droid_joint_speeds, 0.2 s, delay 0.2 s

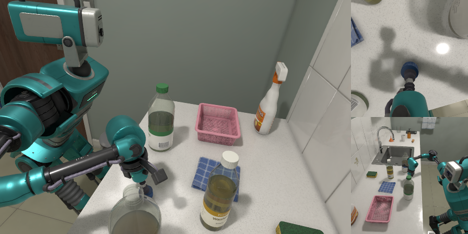R joints 131 73 -94 114 -94 85 59, 417 -269 22, 27 -2 -96, -30 -95 -6, 0. Torso joints 366. Camera 532 -581 470, -14 83 -54, 97 21 7

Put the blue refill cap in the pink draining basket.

[0.07, -0.05, 0.11, -0.10, -0.07, -0.03, -0.04, 1.00, 0.000]
